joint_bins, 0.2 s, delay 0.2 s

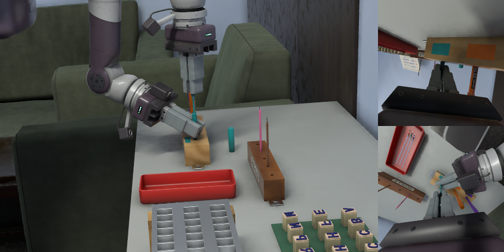R joints -13 36 40 84 1 21 -20, 436 -104 155, 0 0 -100, -54 84 0, 8. L joints -38 67 52 67 1 -71 0, 436 -104 69, 71 -55 -43, 61 79 0, 9. Torso joints 821. Base. Camera 165 -1286 466, 20 93 -31, 97 -23 -6

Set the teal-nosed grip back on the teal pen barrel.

128 134 129 125 128 125 128 0 128 128 128 128 128 128 128 0 128 128 128 128
